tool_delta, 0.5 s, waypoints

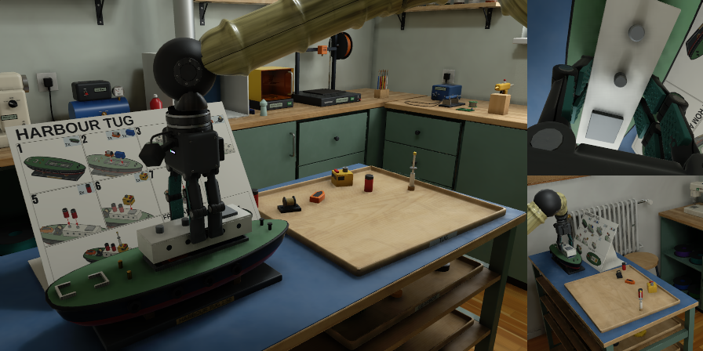R -108 278 617, 1 100 0, -59 0 81, 56. Camera 407, 0 31 95, 100 1 0

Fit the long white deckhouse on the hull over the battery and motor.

R500500511500500500490
